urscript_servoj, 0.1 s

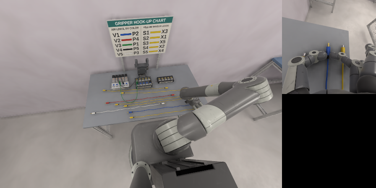R joints 76 70 36 117 73 -82 74, 356 -461 865, -7 -68 -73, -99 -5 14, 5, tips 0 -18 158, 30 114 165, 0 11 160, -30 114 165. Torso joints 909. Base. Camera 7 146 1763, 51 -8 -86, -15 -99 0
servoj([1.3280, 1.2284, 0.6289, 2.0460, 1.2822, -1.4245, 1.2973])
rq_move(246)
set_thumb([0.000, -0.018, 0.158])
set_index([0.030, 0.114, 0.165])
set_middle([0.000, 0.011, 0.160])
set_ring([-0.030, 0.114, 0.165])
set_torso([0.909])
set_base([0.000, 0.000, 0.0000])

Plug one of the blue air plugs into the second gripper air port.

servoj([1.3477, 1.1803, 0.6745, 2.0770, 1.3354, -1.4033, 1.2541])
rq_move(255)
set_thumb([0.000, -0.010, 0.154])
set_index([0.030, 0.108, 0.170])
set_middle([0.000, -0.002, 0.153])
set_ring([-0.030, 0.109, 0.169])
set_base([0.000, 0.000, -0.0001])
